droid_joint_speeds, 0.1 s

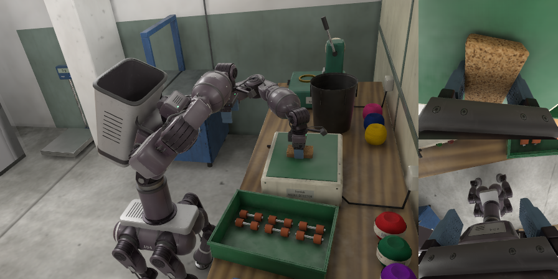R joints 151 62 -78 107 -50 100 -98, 527 -58 397, 0 0 -100, 0 -100 0, 94. L joints 124 48 -89 76 -75 84 53, 781 76 143, 0 0 -100, -1 -100 0, 61. Torso joints 127. Camera 911 -1259 1031, -33 80 -51, 94 30 -14

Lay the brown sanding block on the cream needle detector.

[0.01, 0.01, 0.00, 0.01, 0.01, 0.00, 0.01, 0.00, 0.01, 0.01, 0.00, 0.02, 0.00, 0.00, 0.01, 0.00, 0.000]
